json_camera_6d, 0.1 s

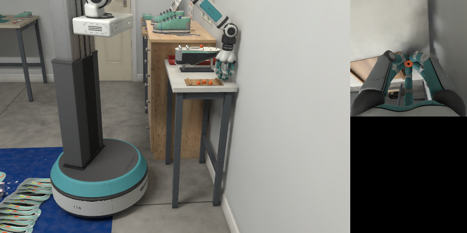R 266 -220 1716, -8 91 41, 48 39 -78, 14, tips 0 -16 146, 15 -5 146, 9 12 146, -8 12 146, -14 -5 145. Camera 1379, 3 -90 -43
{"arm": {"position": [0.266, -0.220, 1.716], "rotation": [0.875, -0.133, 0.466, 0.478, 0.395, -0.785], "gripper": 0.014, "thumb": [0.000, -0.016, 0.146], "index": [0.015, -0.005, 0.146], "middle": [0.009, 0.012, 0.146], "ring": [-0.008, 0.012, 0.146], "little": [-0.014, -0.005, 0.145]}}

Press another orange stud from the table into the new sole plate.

{"arm": {"position": [0.267, -0.232, 1.711], "rotation": [0.875, -0.133, 0.466, 0.478, 0.395, -0.785], "gripper": 0.000, "thumb": [0.000, -0.006, 0.141], "index": [0.003, -0.001, 0.139], "middle": [0.001, 0.001, 0.138], "ring": [-0.001, 0.001, 0.138], "little": [-0.002, -0.001, 0.139]}}
